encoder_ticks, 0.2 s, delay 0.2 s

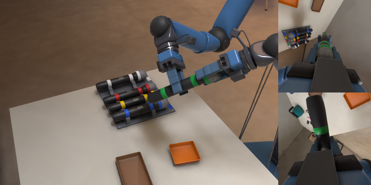R joints -5 32 93 49 -96 77, 631 -4 293, 21 77 -60, -72 -29 -63, 38. L joints -9 14 128 26 -86 106, 574 35 340, 67 -55 -50, 68 16 72, 47. Torso joints 705. Base. Camera 1148 652 916, -39 -70 -60, -85 52 -5
1996,2407,3103,2606,952,2920,38,1941,2207,3500,2344,1071,3249,47,705,0,0,2048

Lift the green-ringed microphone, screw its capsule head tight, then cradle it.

1996,2407,3104,2606,951,2921,29,1942,2206,3502,2346,1071,2695,36,705,0,0,2048
